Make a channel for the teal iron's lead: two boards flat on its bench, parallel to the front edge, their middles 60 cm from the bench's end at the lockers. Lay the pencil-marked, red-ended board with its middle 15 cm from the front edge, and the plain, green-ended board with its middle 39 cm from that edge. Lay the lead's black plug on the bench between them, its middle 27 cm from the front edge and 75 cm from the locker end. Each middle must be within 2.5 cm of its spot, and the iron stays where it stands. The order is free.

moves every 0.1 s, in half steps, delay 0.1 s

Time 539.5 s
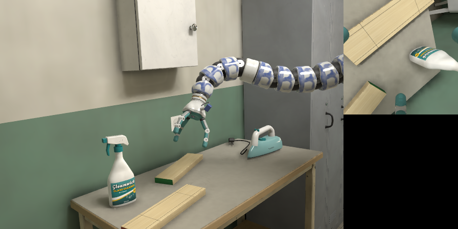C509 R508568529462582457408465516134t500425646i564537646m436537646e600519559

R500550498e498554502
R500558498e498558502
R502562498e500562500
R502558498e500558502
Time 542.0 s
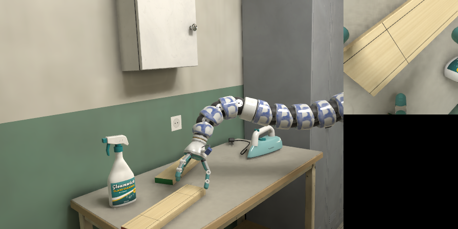C509 R507610529465583457406469517134t500425646i564537646m436537646e598556559

R502544498t500507500i495497500m505497500
R504530499t500515500i489494500m511494500
R502516500t500513500i489494500m511494500
R502508502t500508500i489494500m510494500
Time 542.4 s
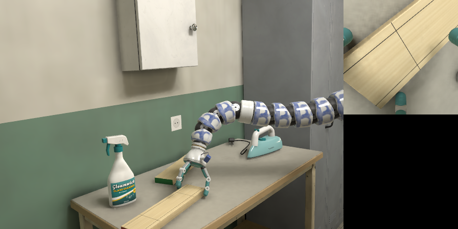C509 R507617529467584457406472517121t500432647i559534647m441534647e597556559

R502506502t500503500i495497500m505497500
R504504503t500503500i495497500m505497500
R504504503t500494500i499499500m502499500
R504504503t500500501i491495500m509494500
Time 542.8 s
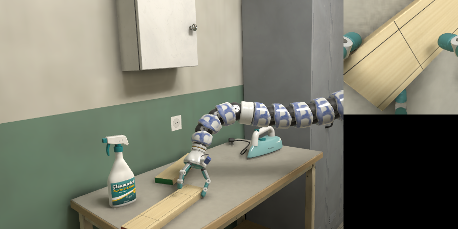C509 R507619529467584457406471517102t500440647i550529646m449530646e597557559

R504504503t500508501i484490499m517489499
Rt500515501i480488498m521487498
R504502501m518488498
Rt500519498i487493497m522483496
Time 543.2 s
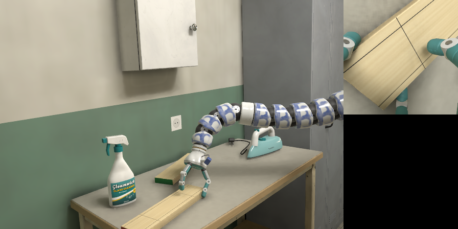C509 R508619530467584457406472518088t500439647i536520646m455529646e598558560

R504500501t500514499i497499500m515484498
R515500509t500509499i504502501m511485499
R529500520502500498500t500507500i509505502m508486499
R548500538505502497500t500505500i509505501m506487499
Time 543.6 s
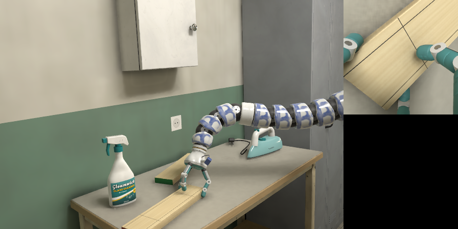C509 R508620530467584457406472518080t500442647i526515644m456532646e598559560

R567500552505502495500t500505500i508504501m505489500
R579500564507504495500t500504500i506503501m504490500
R592502571507504493500t500504500m504492500
R597502576507506493500i502502500m503492500
